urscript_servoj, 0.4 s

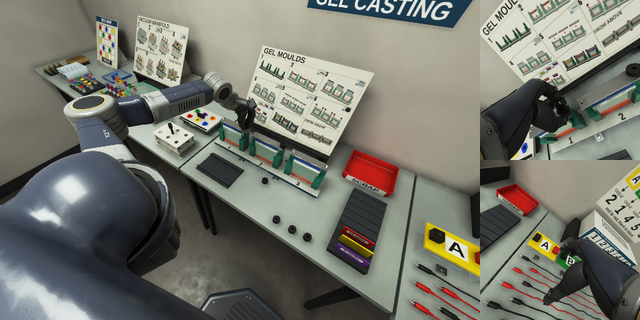R joints 80 66 -63 111 62 -87 17, 451 -360 204, 0 0 -100, 100 0 0, 96, tips 15 -12 123, 21 106 124, 4 106 125, -13 107 122, -28 104 102. L joints 67 86 -93 79 78 -48 18, 589 390 141, 4 -4 -100, -100 -2 -4, 17, tips 14 -28 124, 24 -59 125, 6 -60 124, -10 -43 56, -22 -42 51. Torso joints 558. Base. Head 37 49. Camera 94 47 617, 53 40 -75, 60 -80 0
servoj([1.4016, 1.1481, -1.1046, 1.9394, 1.0756, -1.5169, 0.2986]) # right
rq_move(0) # right
set_thumb([0.015, -0.012, 0.123]) # right
set_index([0.021, 0.106, 0.124]) # right
set_middle([0.004, 0.106, 0.125]) # right
set_ring([-0.013, 0.107, 0.122]) # right
set_little([-0.028, 0.104, 0.102]) # right
servoj([1.1730, 1.5088, -1.6266, 1.3802, 1.3671, -0.8305, 0.3120]) # left
rq_move(211) # left
set_thumb([0.014, -0.028, 0.124]) # left
set_index([0.024, -0.059, 0.125]) # left
set_middle([0.006, -0.060, 0.124]) # left
set_ring([-0.010, -0.043, 0.056]) # left
set_little([-0.022, -0.042, 0.051]) # left
set_torso([0.558])
set_base([0.000, 0.000, 0.0000])
set_head([0.6472, 0.8504])

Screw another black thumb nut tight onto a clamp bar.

servoj([1.4025, 1.1484, -1.1035, 1.9406, 1.0770, -1.5178, 0.2985]) # right
servoj([1.1732, 1.5100, -1.6253, 1.3836, 1.3662, -0.8336, 0.3142]) # left
rq_move(251) # left
set_thumb([0.016, -0.044, 0.120]) # left
set_index([0.022, -0.050, 0.122]) # left
set_middle([0.005, -0.055, 0.122]) # left
set_ring([-0.011, -0.042, 0.056]) # left
set_base([0.000, 0.000, -0.0003])
